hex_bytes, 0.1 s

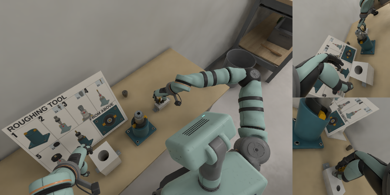R 50 759 476, 0 100 0, -95 0 30, 5, tips 13 30 104, 20 46 106, 6 48 105. L -206 569 127, 0 100 0, 13 0 -99, 52, tips 13 -7 104, 20 -71 105, 6 -71 106. Camera 816, -2 83 55, 100 3 0

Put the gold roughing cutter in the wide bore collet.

800800800800800800FE68008008008008008008008008008008008008008008005B6800800800800800800800800800
